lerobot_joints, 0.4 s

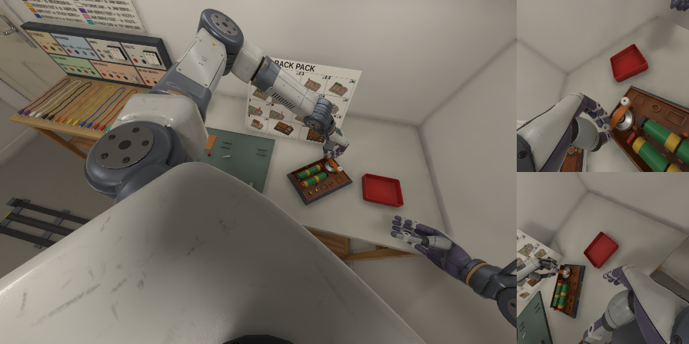R joints 47 69 -70 120 -98 35 -92, 443 -135 146, -18 89 -41, 79 -11 -60, 96, tips 15 -12 123, 21 106 124, 4 106 125, -13 107 122, -28 104 102. L joints 91 43 -121 98 62 -26 35, 572 149 69, 0 0 -100, -77 63 0, 11, tips 16 -33 125, 24 -58 125, 6 -59 126, -10 -43 56, -22 -42 51. Torso joints 755. Base. Head 47 60. Camera 95 49 629, 33 36 -87, 74 -68 0
{"right_j1.pos": 46.5, "right_j2.pos": 69.0, "right_j3.pos": -69.9, "right_j4.pos": 120.5, "right_j5.pos": -98.2, "right_j6.pos": 34.8, "right_j7.pos": -92.1, "right_grip.pos": 100, "right_thumb_x.pos": 15.0, "right_thumb_y.pos": -12.1, "right_thumb_z.pos": 123.1, "right_index_x.pos": 21.1, "right_index_y.pos": 105.7, "right_index_z.pos": 124.2, "right_middle_x.pos": 4.0, "right_middle_y.pos": 106.4, "right_middle_z.pos": 125.3, "right_ring_x.pos": -12.5, "right_ring_y.pos": 106.7, "right_ring_z.pos": 121.6, "right_little_x.pos": -28.1, "right_little_y.pos": 104.4, "right_little_z.pos": 102.2, "left_j1.pos": 90.6, "left_j2.pos": 42.8, "left_j3.pos": -121.2, "left_j4.pos": 97.9, "left_j5.pos": 62.2, "left_j6.pos": -25.9, "left_j7.pos": 35.0, "left_grip.pos": 11, "left_thumb_x.pos": 16.3, "left_thumb_y.pos": -32.8, "left_thumb_z.pos": 124.8, "left_index_x.pos": 24.1, "left_index_y.pos": -58.0, "left_index_z.pos": 125.1, "left_middle_x.pos": 5.5, "left_middle_y.pos": -59.4, "left_middle_z.pos": 126.0, "left_ring_x.pos": -10.0, "left_ring_y.pos": -42.5, "left_ring_z.pos": 55.9, "left_little_x.pos": -21.9, "left_little_y.pos": -41.7, "left_little_z.pos": 51.1, "t1.pos": 755.2, "forward.pos": 0.0, "left.pos": 0.0, "turn_left.pos": 0.0, "pan.pos": 47.3, "tilt.pos": 60.5}

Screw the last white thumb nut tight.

{"right_j1.pos": 46.4, "right_j2.pos": 68.9, "right_j3.pos": -70.0, "right_j4.pos": 120.3, "right_j5.pos": -98.2, "right_j6.pos": 34.7, "right_j7.pos": -92.3, "right_grip.pos": 100, "right_thumb_x.pos": 14.9, "right_thumb_y.pos": -12.0, "right_thumb_z.pos": 123.1, "right_index_x.pos": 21.1, "right_index_y.pos": 105.6, "right_index_z.pos": 124.3, "right_middle_x.pos": 3.9, "right_middle_y.pos": 106.3, "right_middle_z.pos": 125.3, "right_ring_x.pos": -12.6, "right_ring_y.pos": 106.7, "right_ring_z.pos": 121.6, "right_little_x.pos": -28.1, "right_little_y.pos": 104.3, "right_little_z.pos": 102.2, "left_j1.pos": 84.0, "left_j2.pos": 43.1, "left_j3.pos": -112.2, "left_j4.pos": 102.5, "left_j5.pos": 42.2, "left_j6.pos": -43.6, "left_j7.pos": 66.2, "left_grip.pos": 26, "left_thumb_x.pos": 15.3, "left_thumb_y.pos": -25.9, "left_thumb_z.pos": 123.9, "left_index_x.pos": 23.9, "left_index_y.pos": -66.4, "left_index_z.pos": 125.0, "left_middle_x.pos": 6.5, "left_middle_y.pos": -66.8, "left_middle_z.pos": 124.9, "left_ring_x.pos": -10.0, "left_ring_y.pos": -40.5, "left_ring_z.pos": 61.7, "left_little_x.pos": -20.8, "left_little_y.pos": -39.3, "left_little_z.pos": 56.3, "t1.pos": 756.0, "forward.pos": 0.0, "left.pos": 0.0, "turn_left.pos": 0.0, "pan.pos": 47.3, "tilt.pos": 60.5}
